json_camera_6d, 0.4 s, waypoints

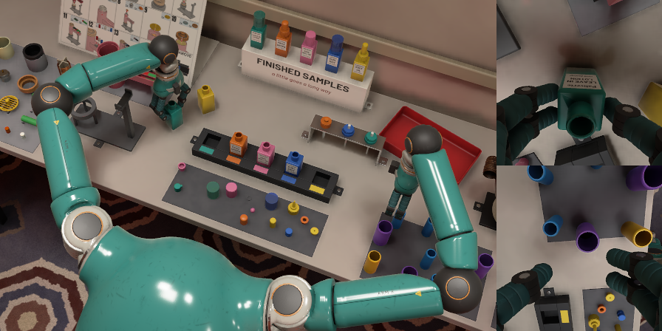R 351 82 1557, -3 55 83, -40 76 -52, 47, tips 0 -33 145, 12 31 147, -12 31 147. L -209 -157 1838, -1 55 84, 75 -55 37, 35, tips 0 27 146, 12 -25 147, -12 -25 147. Base. Camera 1520, 2 -55 -84
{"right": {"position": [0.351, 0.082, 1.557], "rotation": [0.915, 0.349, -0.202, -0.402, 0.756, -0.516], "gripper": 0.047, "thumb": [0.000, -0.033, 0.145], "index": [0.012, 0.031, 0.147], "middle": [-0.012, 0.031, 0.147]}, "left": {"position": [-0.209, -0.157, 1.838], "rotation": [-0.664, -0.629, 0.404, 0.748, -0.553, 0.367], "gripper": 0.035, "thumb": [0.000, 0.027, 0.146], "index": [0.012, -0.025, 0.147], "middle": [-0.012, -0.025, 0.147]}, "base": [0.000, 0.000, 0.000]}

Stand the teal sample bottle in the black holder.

{"right": {"position": [0.351, 0.082, 1.558], "rotation": [0.915, 0.349, -0.202, -0.402, 0.756, -0.516], "gripper": 0.048, "thumb": [0.000, -0.033, 0.145], "index": [0.012, 0.032, 0.147], "middle": [-0.012, 0.032, 0.147]}, "left": {"position": [-0.203, -0.161, 1.825], "rotation": [-0.745, -0.563, 0.359, 0.667, -0.621, 0.411], "gripper": 0.018, "thumb": [0.000, 0.009, 0.140], "index": [0.012, -0.014, 0.143], "middle": [-0.012, -0.013, 0.143]}, "base": [0.000, 0.000, 0.000]}
